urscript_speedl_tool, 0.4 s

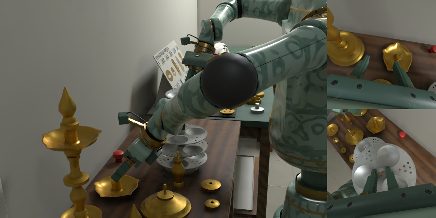R 75 359 1214, -37 85 -38, -71 0 70, 21. L -123 476 890, -61 77 20, 32 0 95, 60. Base. Camera 593, -1 33 94, 100 4 0

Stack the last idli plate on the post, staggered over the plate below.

speedl(in_tool([0.131, -0.074, 0.094, 0.00, 0.00, 0.00]), a=5) # right
rq_move(226) # right
speedl(in_tool([0.000, 0.000, 0.000, 0.00, 0.00, 0.00]), a=5) # left
rq_move(116) # left
set_base([0.000, 0.000, 0.000])
